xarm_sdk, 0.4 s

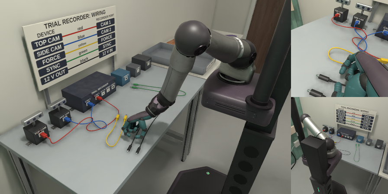R 363 318 828, -10 45 -89, 97 22 0, 10, tips 17 29 106, 18 65 108, 6 44 74, -10 40 66, -21 39 60. Base. Camera -41 916 1502, 42 -73 -54, -85 -52 3
arm.set_servo_cartesian([363.3, 318.2, 827.9, -180.0, -27.2, 102.8])
arm.set_gripper_position(91)
arm.move_thumb(17.2, 29.0, 106.4)
arm.move_index(17.8, 65.0, 108.1)
arm.move_middle(6.4, 43.6, 74.5)
arm.move_ring(-10.0, 40.2, 65.8)
arm.move_little(-21.3, 39.1, 59.6)
base.move(0.0, 0.0, 0.0)

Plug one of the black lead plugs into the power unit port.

arm.set_servo_cartesian([359.9, 335.0, 824.1, -176.0, -26.9, 101.0])
arm.set_gripper_position(80)
arm.move_thumb(17.2, 29.4, 106.4)
arm.move_index(17.6, 64.6, 107.9)
arm.move_middle(5.9, 43.6, 74.5)
arm.move_ring(-10.0, 40.2, 65.6)
arm.move_little(-21.5, 39.2, 59.7)
base.move(0.0, 0.1, 0.0)
